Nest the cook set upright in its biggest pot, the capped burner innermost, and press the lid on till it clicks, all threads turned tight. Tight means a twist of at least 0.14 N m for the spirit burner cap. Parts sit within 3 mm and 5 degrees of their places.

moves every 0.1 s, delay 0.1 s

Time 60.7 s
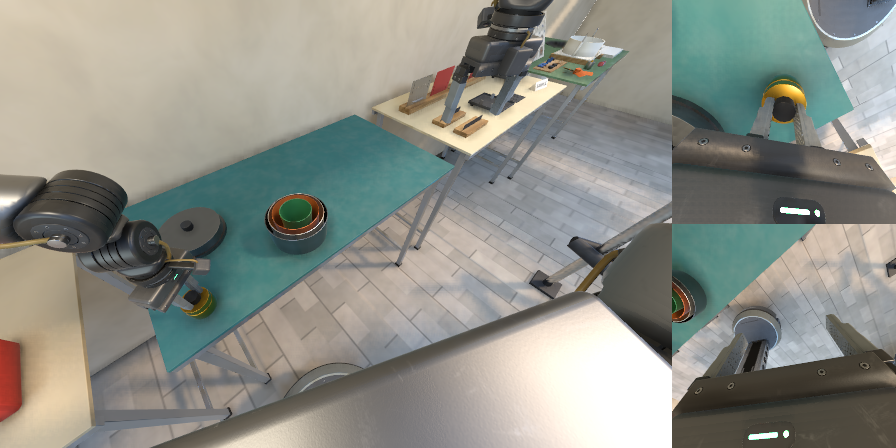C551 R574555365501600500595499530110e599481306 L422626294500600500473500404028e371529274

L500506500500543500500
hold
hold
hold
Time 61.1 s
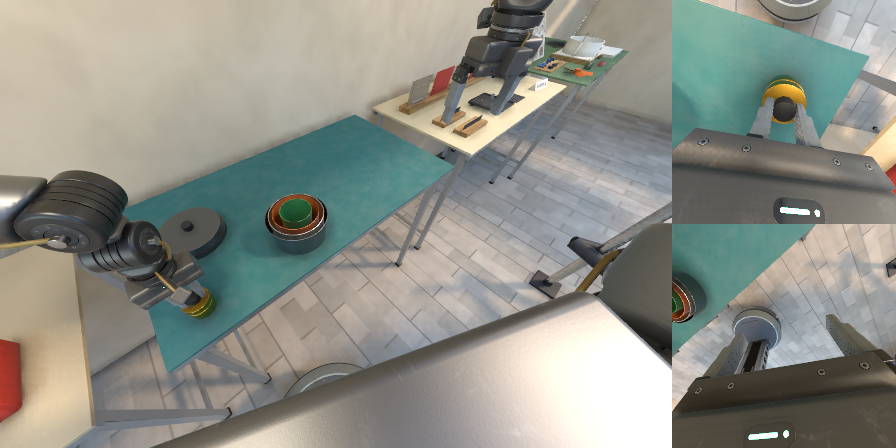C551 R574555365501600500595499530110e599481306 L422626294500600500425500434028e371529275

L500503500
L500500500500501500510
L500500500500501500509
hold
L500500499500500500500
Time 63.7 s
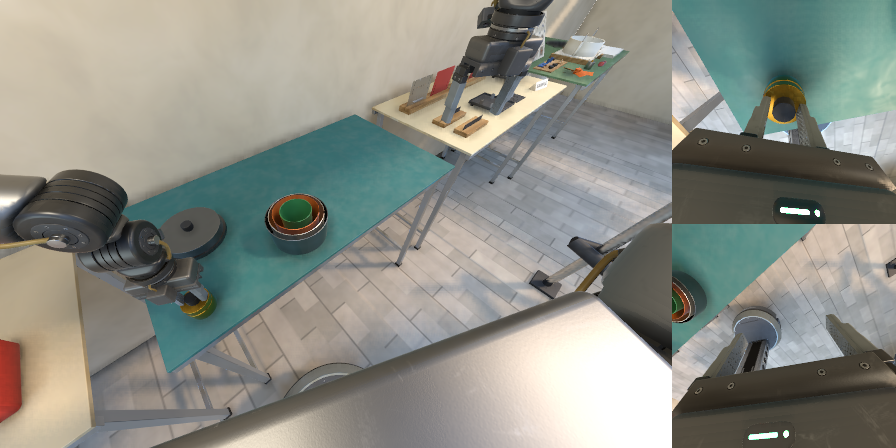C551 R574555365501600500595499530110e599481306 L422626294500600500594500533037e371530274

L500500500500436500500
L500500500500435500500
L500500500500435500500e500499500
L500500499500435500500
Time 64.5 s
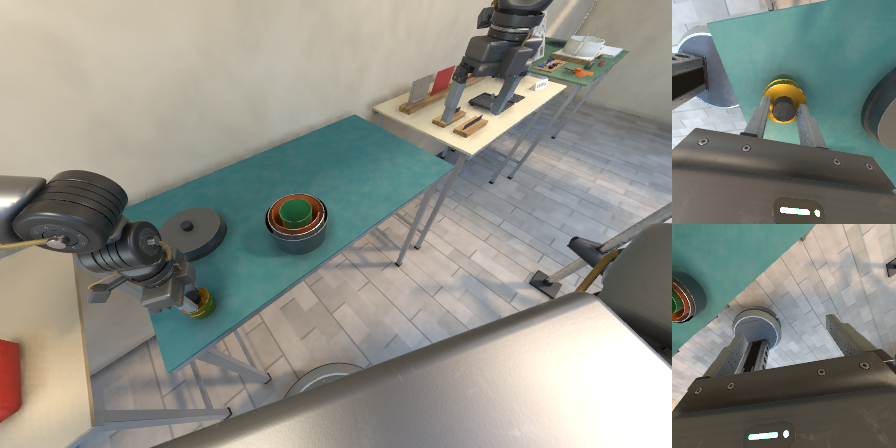C551 R574555365501600500595499530110e599481306 L422626294500600500448500585037e372529274

L500500500500459500500
L500500500500480500500
hold
L500500499500500500463
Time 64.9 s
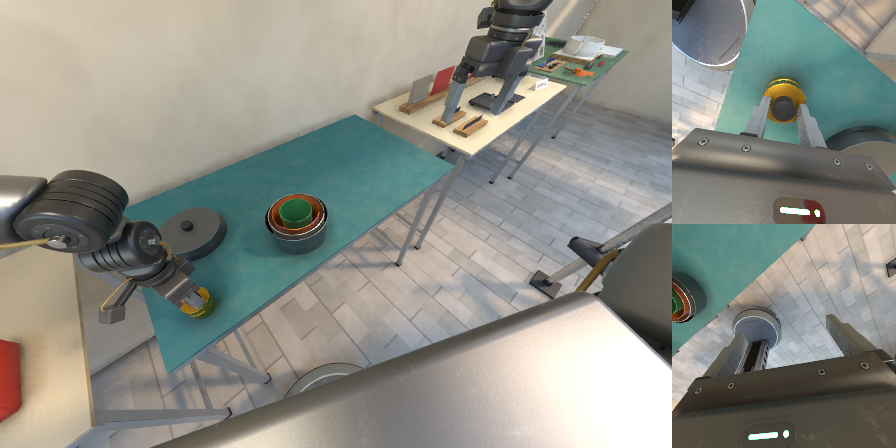C551 R574555365501600500595499530110e599481306 L422626294500600500415500553037e371530274

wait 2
L500500500
L500501500
L500506500
L500512500500503500500
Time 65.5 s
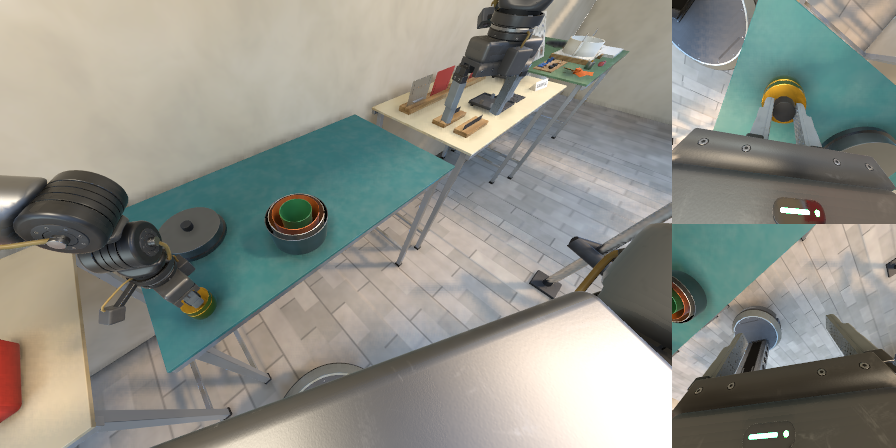C551 R574555365501600500595499530110e599481306 L422626294500600500415500553028e371530274

L500513500499522500500
L500513500499543500500e501507504
L500512500499558499500e501505502
L500511500499562500500
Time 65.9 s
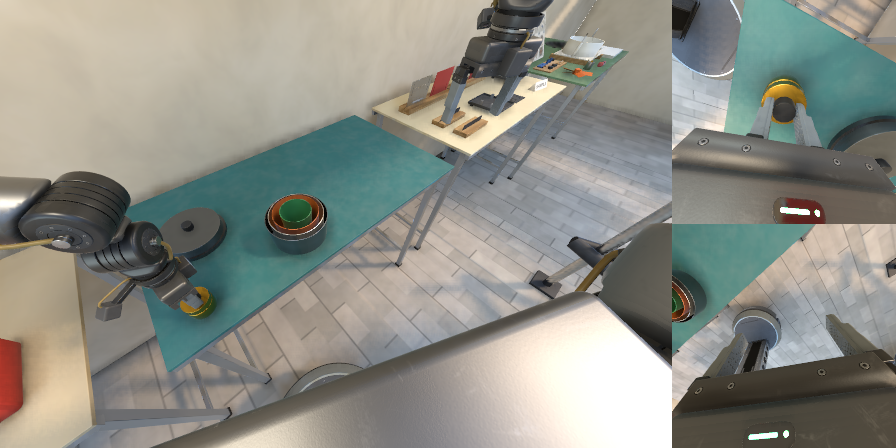C551 R574555365501600500595499530110e599481306 L422627294500600500437500578029e371530275

L500511500500563500500
L500511500500563500500
L500511500500562500500e500507503
L500511500500563500500e501506503
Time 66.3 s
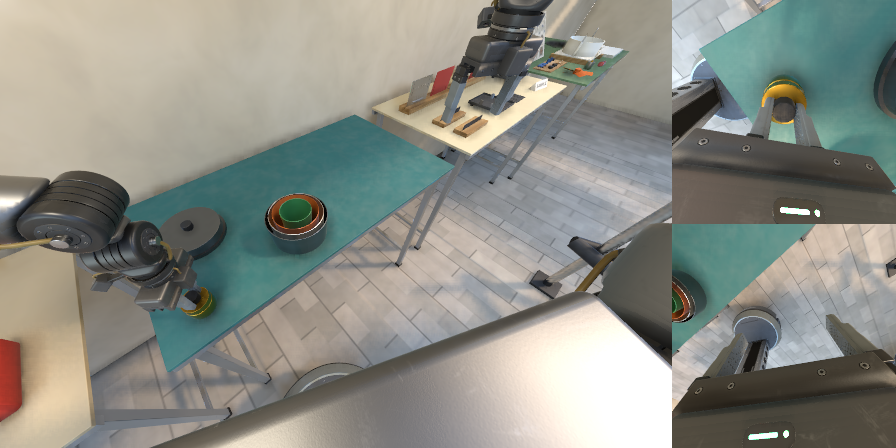C551 R574554365501600500595499530110e599481306 L422626294500600500512500599028e371530275

L500511500499563500500e502505504
L500511500499563500500e500507503
L500511500499563500500e500507503
L500511500499563500500e500507503
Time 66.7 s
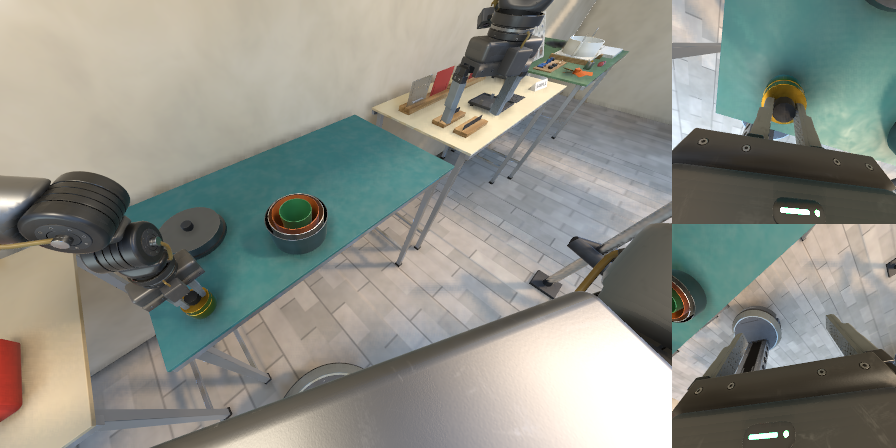C551 R574555365501600500595499530110e599481306 L422627294500600500580500560028e371530275

L500511500499562500500e500507503
L500511500499563500500e500507503
L500511500499563500500e502507504
L500511500499563500500e500506503
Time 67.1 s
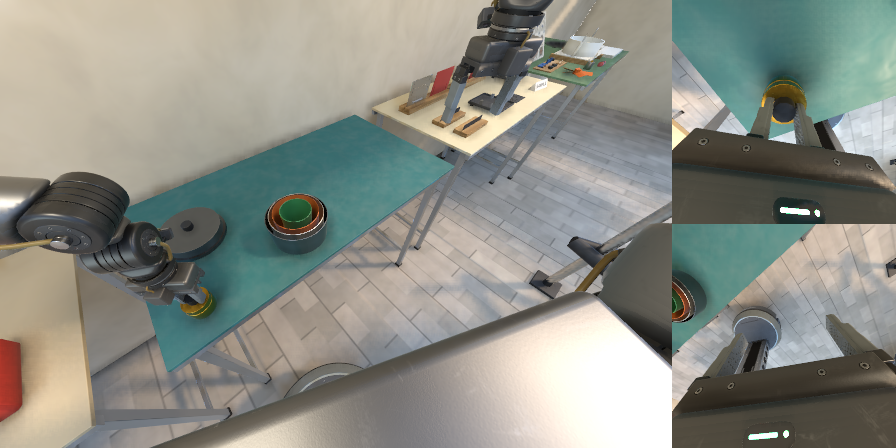C551 R574554365501600500595499530110e599481306 L422627294500600501600500495028e371530275

L500511500499562500500e502507504
L500510500500563500500e501507503
L500510500500563500500e501507503
L500510500500563500500e501507503
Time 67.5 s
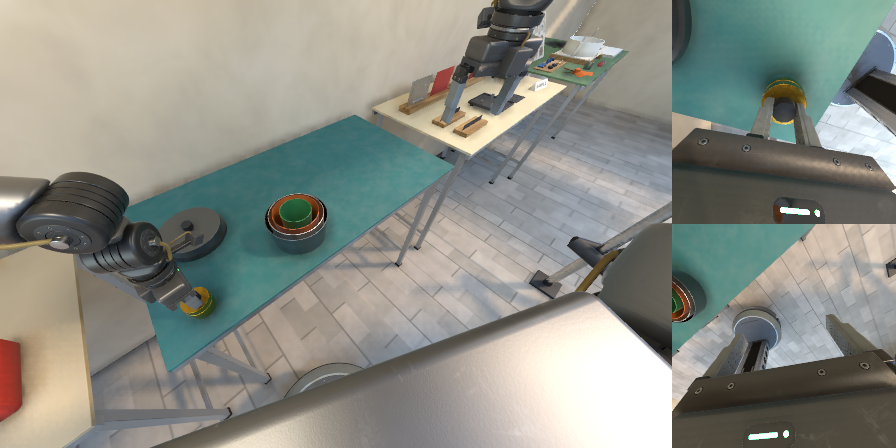C551 R574554365501600500595499530110e599481306 L422627294500600500566500424028e371529275

L500510500500563500500e502507503
L500510500500563500500e502507503
L500510500500563500500e501506503
L500510500500560500500
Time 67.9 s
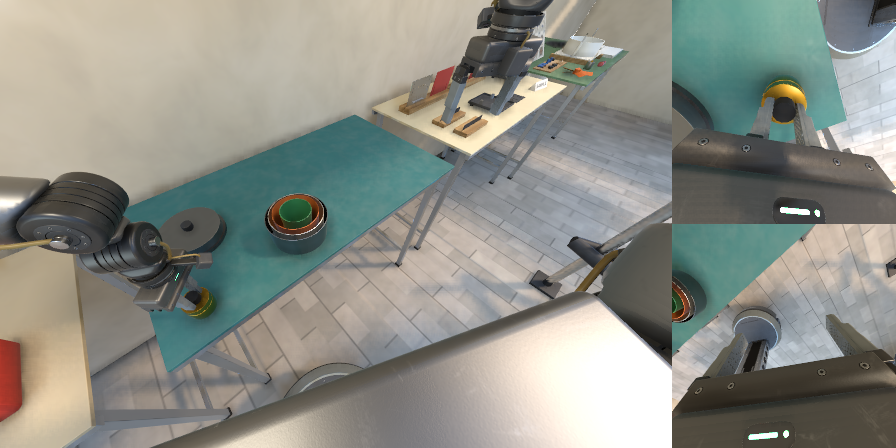C551 R574554365501600500595499530110e599481306 L422627294500600500482500402028e371529275

L498510500500542500500
L498510500
hold
hold
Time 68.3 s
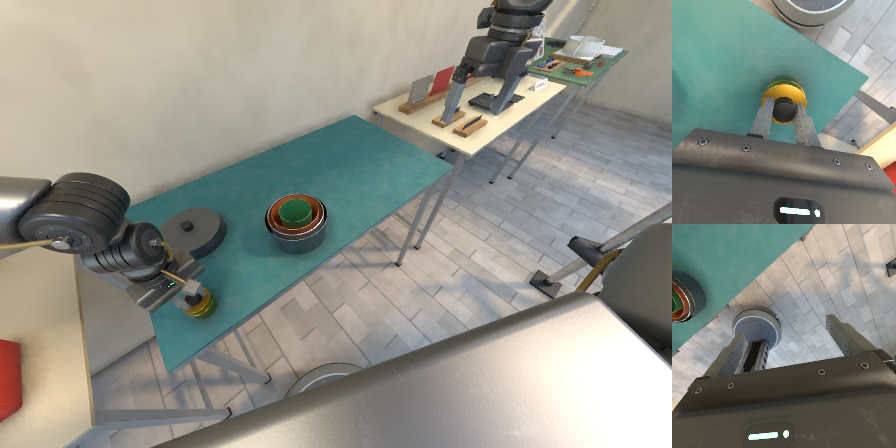C551 R574555365500600500595499530110e599481306 L422627294500600500440500420028e371529275

L499498501
L502486504500500500500
L511474515500496500500
L523467525500493500500
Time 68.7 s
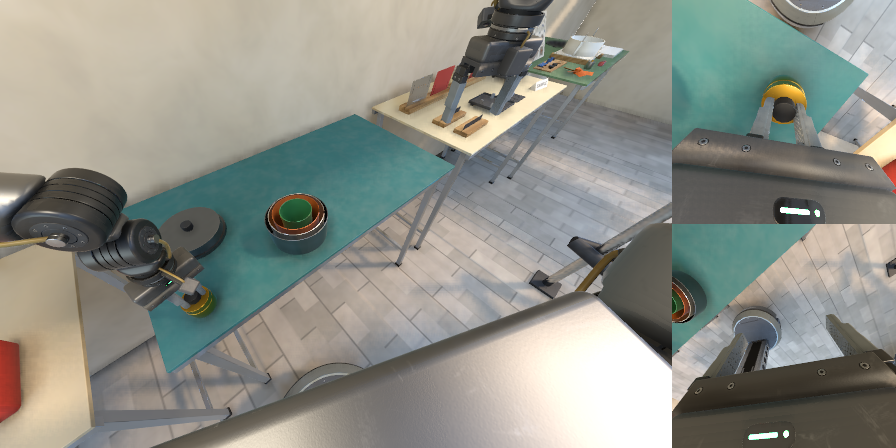C551 R574555365501600500595499530110e600481305 L423624294501600500440501420028e372528274

L534467535500490501500
L539469540500489500500e541475525
L540471544500489500500
L539472544500489500500
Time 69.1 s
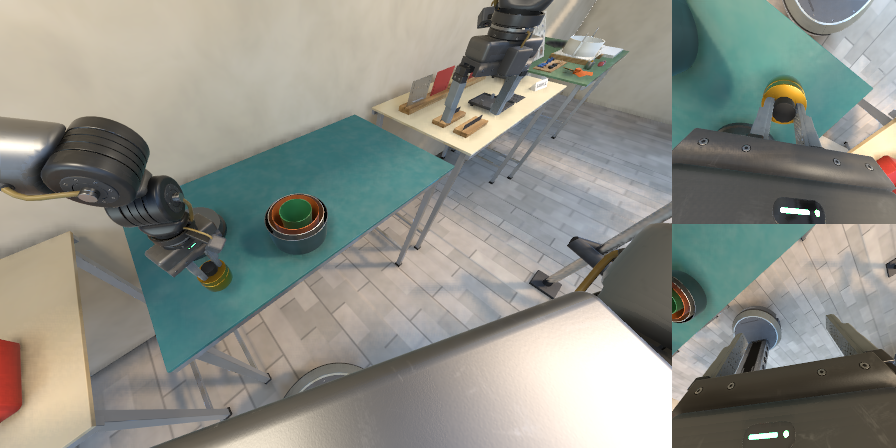C551 R574555365501600500595499530110e599481306 L437611310500600500452500412028e387517283

L540473543500489500500
L541473544501489500500
L541474544501489500500
L541476545501489500500
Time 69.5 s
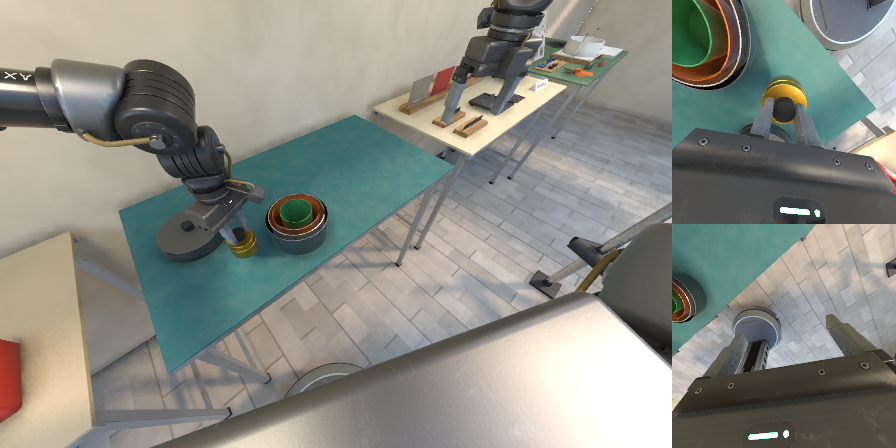C551 R574555365501600500595499530110e599481306 L451601326500600500465500406028e405512292

L542478545500489500500e560485513
L541481544500490500500e564487511
L540484544501490500500
L538491541501490500500
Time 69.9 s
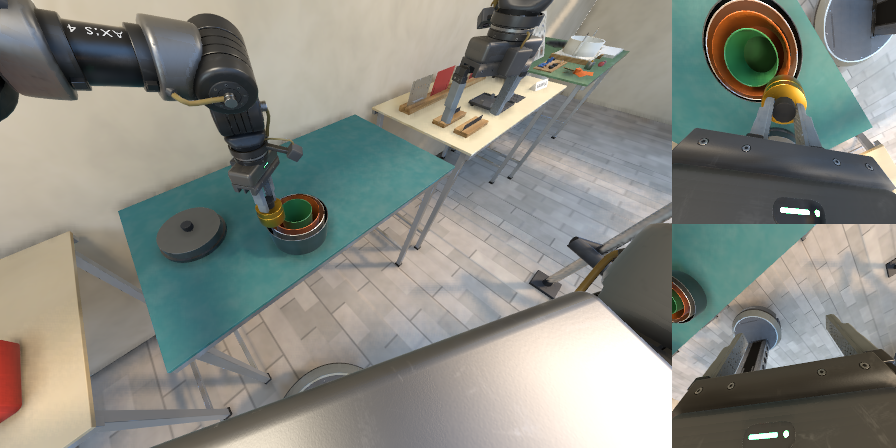C551 R574555365501600500595499530110e599481306 L465594341500600499477499403028e422508296

L529502533501492500500
L518511521501494500500
L507511510
hold
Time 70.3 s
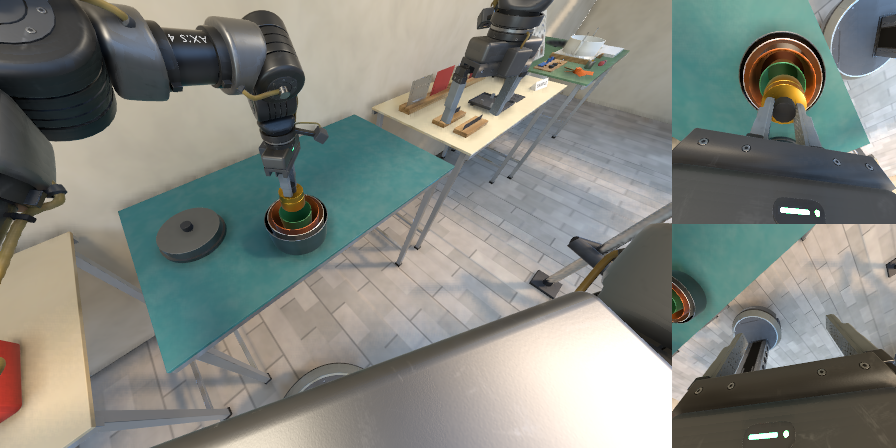C551 R574555365501600500595499530110e599481305 L475596352500600500487500401028e441513300

hold
hold
hold
L500512499
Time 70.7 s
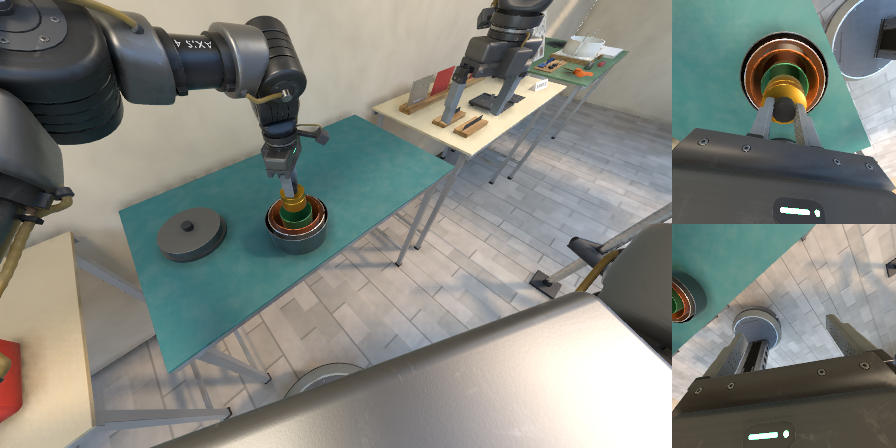C551 R574555365501600500595499530110e599481306 L475596352500600500487500401028e442514300

L500524499
L499537498
L499541500
L500543500
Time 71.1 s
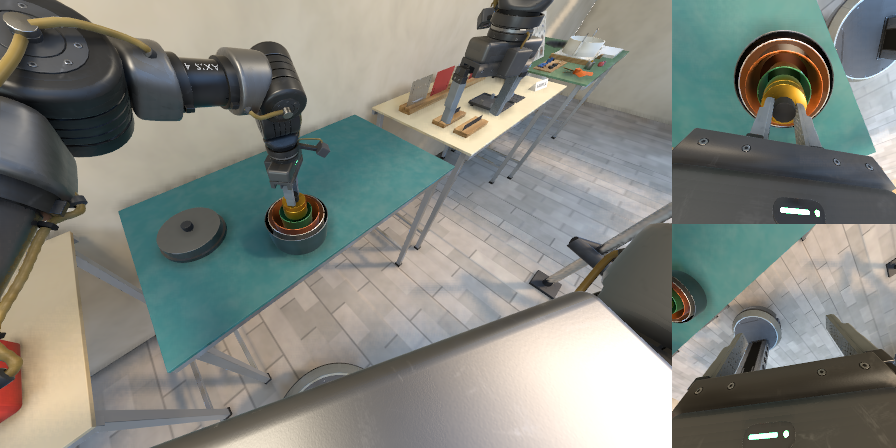C551 R574555365501600500595499530110e599481306 L475607352500600500487500401028e440520303

L500541500
L500533499
L500525499
L500515500
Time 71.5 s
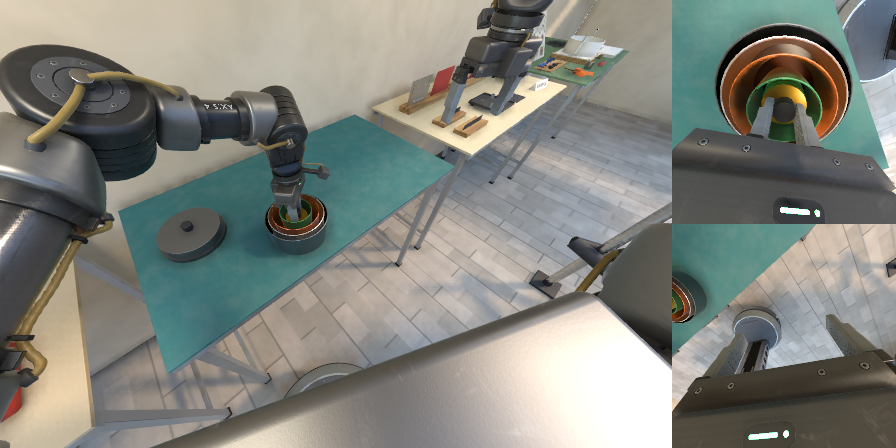C551 R574555365501600500595499530110e599481306 L475620352500600500487500401028e440528305

L500509500
hold
L500501499
hold
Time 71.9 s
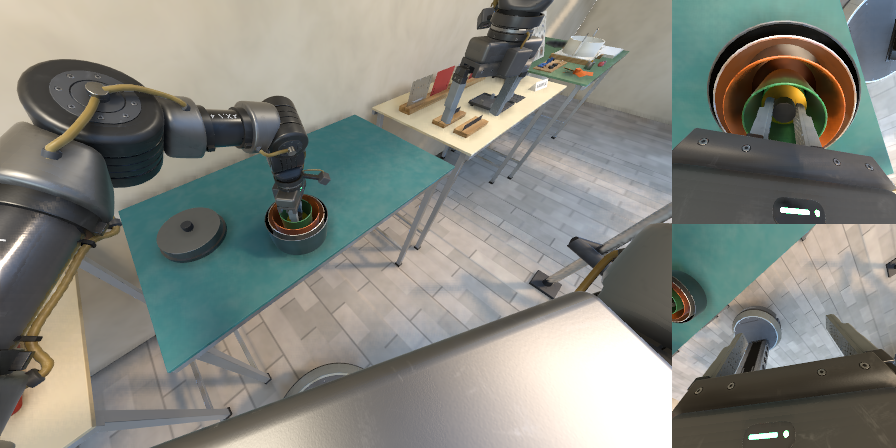C551 R574555365501600500595499530110e599481306 L475623352500600500487500401028e440531305

hold
hold
L500501500500500500510
L500501500500500500508
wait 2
